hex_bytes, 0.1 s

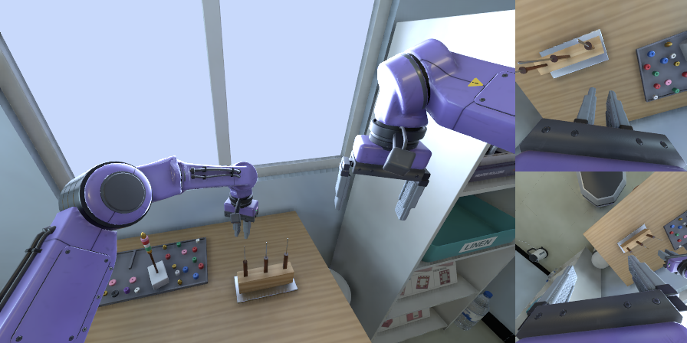R 202 250 301, 0 100 0, -97 0 25, 94. L -50 528 499, -1 100 -4, -96 0 29, 22. Base. Camera 698, 0 51 86, 100 0 0

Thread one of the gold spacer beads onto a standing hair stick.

80080080080080080000083492A860800800800C40800800800
